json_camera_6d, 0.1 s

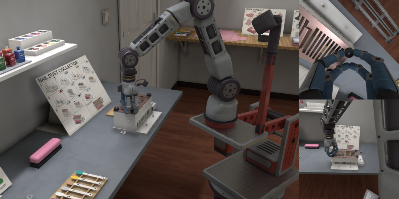R -91 51 1457, 1 91 41, 39 37 -84, 18, tips 18 -17 146, 18 17 146, -18 6 143, -18 -6 143. Base. Camera 1530, 0 -92 -40
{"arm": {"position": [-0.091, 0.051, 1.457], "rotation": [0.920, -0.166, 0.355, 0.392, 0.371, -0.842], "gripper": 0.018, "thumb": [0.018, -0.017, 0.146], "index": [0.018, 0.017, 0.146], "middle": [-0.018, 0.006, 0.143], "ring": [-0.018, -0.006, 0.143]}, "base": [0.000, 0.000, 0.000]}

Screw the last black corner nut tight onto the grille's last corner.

{"arm": {"position": [-0.093, 0.047, 1.465], "rotation": [0.995, 0.038, -0.087, -0.095, 0.403, -0.910], "gripper": 0.004, "thumb": [0.018, -0.012, 0.144], "index": [0.018, 0.007, 0.143], "middle": [-0.018, 0.008, 0.143], "ring": [-0.018, -0.008, 0.143]}, "base": [0.000, 0.000, 0.000]}
